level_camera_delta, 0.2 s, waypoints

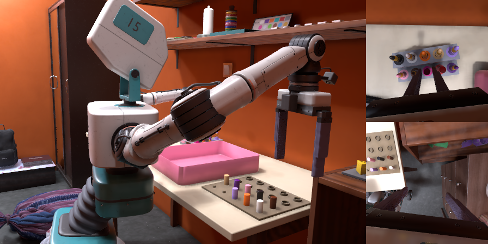R 271 216 721, 0 100 0, 30 0 -95, 128. L 92 389 1802, 25 94 23, 68 0 -74, 35. Base. Camera 463, 0 17 98, 100 -2 0

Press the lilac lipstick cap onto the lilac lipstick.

R500500500 L502470490500503500500 B500500500
